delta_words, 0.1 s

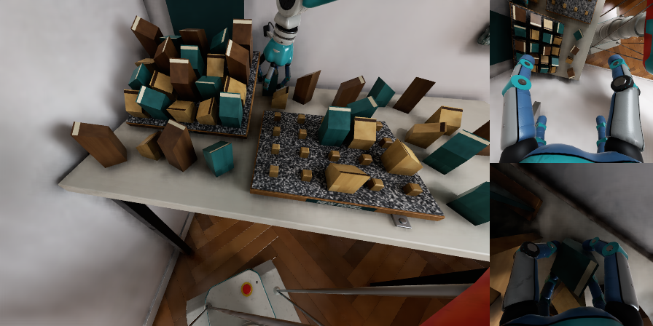R 82 243 558, -15 97 21, 91 21 -35, 48, tips 0 -30 123, 31 0 123, 0 31 123, -31 0 123. L -157 -233 260, 0 100 0, 76 0 -65, 126, tips 0 73 123, 73 0 123, 0 -73 123, -73 0 123. Base. Head -23 50. Camera 282, 0 77 64, 100 0 0

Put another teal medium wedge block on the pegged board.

R right 1 close 2t500501499i499500500m500499500r501500500 L right 0 tipaway 0 B500500500 E501500
